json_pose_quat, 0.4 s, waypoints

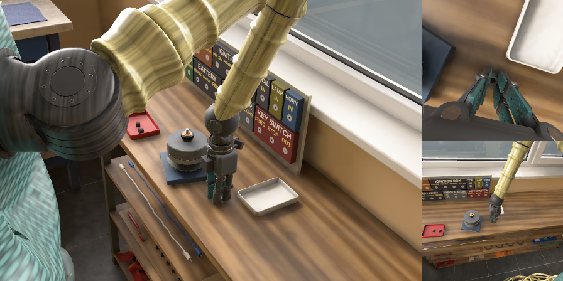R 507 -446 25, 0 0 -100, -86 -51 0, 15. Base. Camera -564 -397 898, 84 -2 -55, -1 -100 2
{"arm": {"position": [0.507, -0.446, 0.025], "rotation": [0.003, 0.869, -0.495, 0.000], "gripper": 0.015}, "base": [0.000, 0.000, 0.000]}

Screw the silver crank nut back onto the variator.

{"arm": {"position": [0.529, -0.432, 0.112], "rotation": [0.001, 0.955, -0.297, -0.001], "gripper": 0.000}}
